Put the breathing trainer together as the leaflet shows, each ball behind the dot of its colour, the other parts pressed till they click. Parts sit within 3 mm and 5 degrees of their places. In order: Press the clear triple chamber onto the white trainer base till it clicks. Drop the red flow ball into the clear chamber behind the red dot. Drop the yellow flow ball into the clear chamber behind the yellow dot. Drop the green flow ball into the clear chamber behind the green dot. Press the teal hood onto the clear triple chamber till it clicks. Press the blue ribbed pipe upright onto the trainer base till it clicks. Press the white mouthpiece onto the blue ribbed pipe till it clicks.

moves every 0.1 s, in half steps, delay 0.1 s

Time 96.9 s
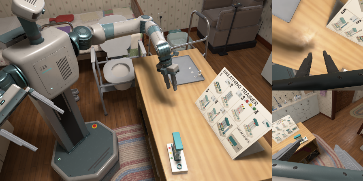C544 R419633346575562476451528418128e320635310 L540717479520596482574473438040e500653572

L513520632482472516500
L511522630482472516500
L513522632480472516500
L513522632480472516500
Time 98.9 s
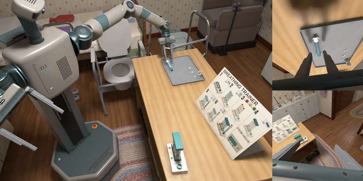C544 R419633347575562476451528418128e319635310 L549741580510582443598500518040e475642598

L502516500
hold
hold
hold
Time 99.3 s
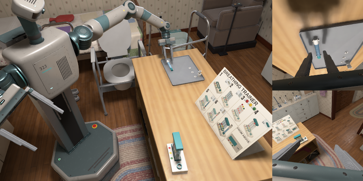C544 R419633346575562476451528418128e319635310 L549742580510582444598500518040e475642597

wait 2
L504506498
L504508498
L504508498
hold
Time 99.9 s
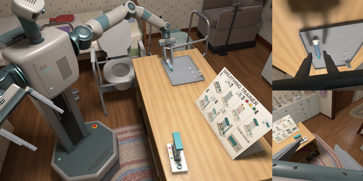C544 R419633346575562476451528418128e319635310 L550743580510582444598500518040e475642597

hold
L504512496
L505522493
L503534488
L504544486
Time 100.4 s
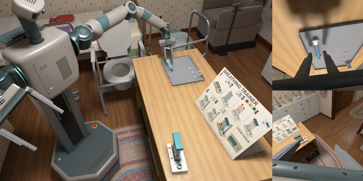C544 R419633347575562476451528418128e319635310 L550745579510582444598500518040e477643596

L504542486
L505536491
L505522495
hold
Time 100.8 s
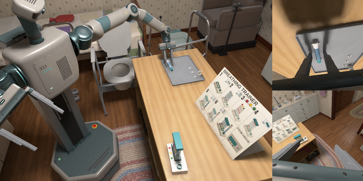C544 R419633346575562476451528418128e319635310 L550751577510582444598500518040e480646594

hold
L502504500500500500467
hold
L502504500
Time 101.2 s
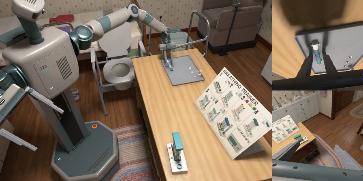C544 R419633346575562476451528418128e319635310 L550751577510582444598500518016e480646594

hold
hold
L502498500
L502488500
L502472502
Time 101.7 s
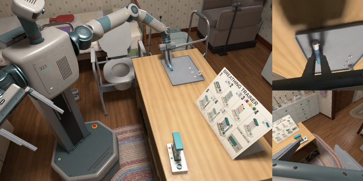C544 R419633346575562476451528418128e319635310 L550750577510582444598500518016e479645594

L502462502
L502462502
L502472500
hold
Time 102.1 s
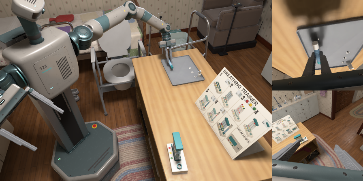C544 R419633346575562476451528418128e319635310 L550743577510582444598500518016e476642597

hold
L502504500
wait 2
L502492498
L503482492500500498500
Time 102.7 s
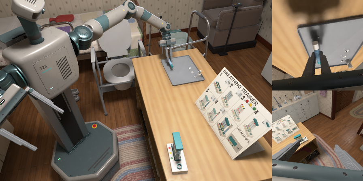C544 R419633347575562476451528418128e319635310 L550742577510582444598500518016e475642597

L499470470505506495500
L497468443511510491500e463474526
L492468411518516488500
L493470388520520484500
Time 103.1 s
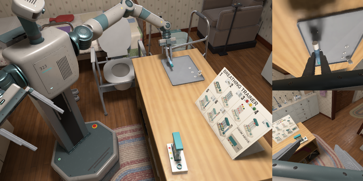C544 R419633347575562476451528418128e319635310 L549736568511585448599495513016e469637601

L492472376520522482500
L493474372522524480500
L493476370522524480500
L493476370522524480500e517500490
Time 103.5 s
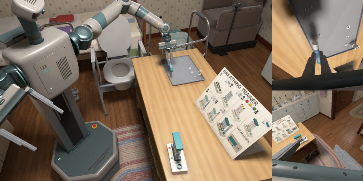C544 R419633346575562476450528418128e319635310 L548731549514589457599484500016e468632601

L493476370522524480500
L493474372522524480500
L492474374522524480500
L493474372522522480500
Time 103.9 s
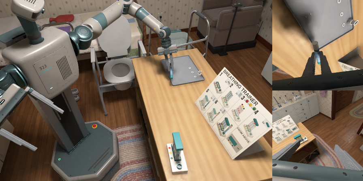C544 R419633346575562476451528418128e319635310 L546726523520593469594473480016e474635598

L495474373524522481500
L495474373524522481500
L495474373524522481500
L495474373522524480500
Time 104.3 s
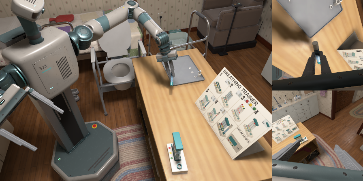C544 R419633346575562476450528418128e319635310 L544721501528594480587467463016e486644588

L495474371522524480500
L495472371524524481500
L493472370524522481500
L493470370524522481500e584540353
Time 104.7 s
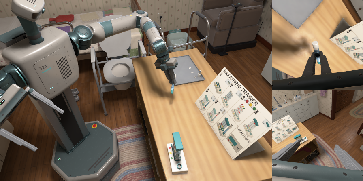C544 R419633346575562476450528418128e319635310 L543715478536593489576464446016e502655569

L493470372522522480500
L493470372522524480500
L493470372524524481500
L493470370524524481500
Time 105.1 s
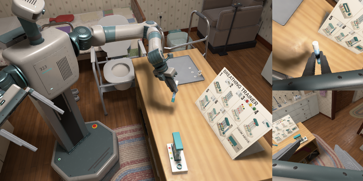C544 R419633346575562476450528418128e320635310 L542710458544589495565464433016e514659542

L493470370525522479500
L491470370523522478500e525474334
L491468370522524480500e519436339
L491466370522524480500e510414344
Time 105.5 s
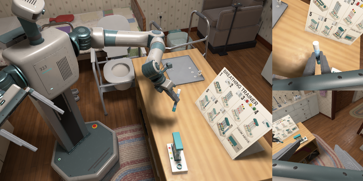C544 R419633346575562476450528418128e320635310 L541704431556583502549469418015e519656513

L491466370522524480500e498412345
L491468370522524480500e486412343
L493466372522524480500e473418350
L493466370522524480500e463432355
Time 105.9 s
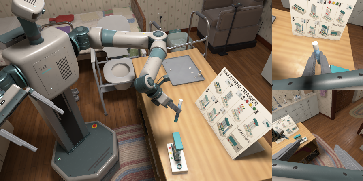C544 R419633346575562476450528418128e320635310 L540699411565576505535476409015e518641487

L491466370522524480500
L491470368522524480500
L491482368522524480500
L491504370522524480500
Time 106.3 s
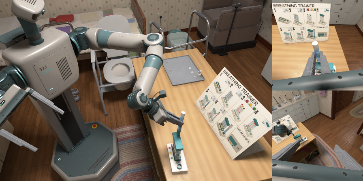C544 R419633346575562476450528418128e321635310 L538693388574567506520487403015e509635462

L489540384520522482500
L491574402516518484500
L494606433511514489500
L496622461
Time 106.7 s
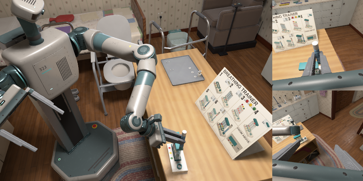C544 R419633346575562476450528418128e321635310 L537700367581558505508498400015e498643444

L498624486502506498500
L498614498
L500586504
L498558502
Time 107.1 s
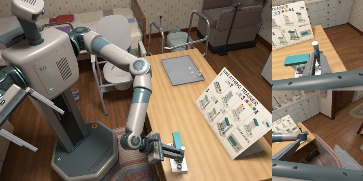C544 R419633346575562476451528418128e321635310 L537722364582557504504500400015e494655441

L500530504
hold
L500504504
hold
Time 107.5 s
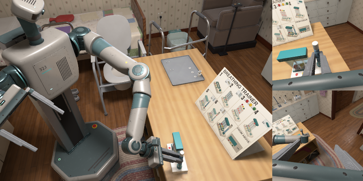C544 R419633346575562476451528418128e321635310 L537726364582557504504500400015e493658441

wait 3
L498498504
hold
L498498504
hold
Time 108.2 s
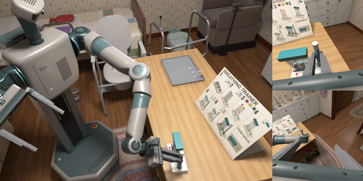C544 R419633346575562476451528418128e321635310 L536725364582557504504500400015e494657441

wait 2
L500506504
L500514502
L502522502
L500524502
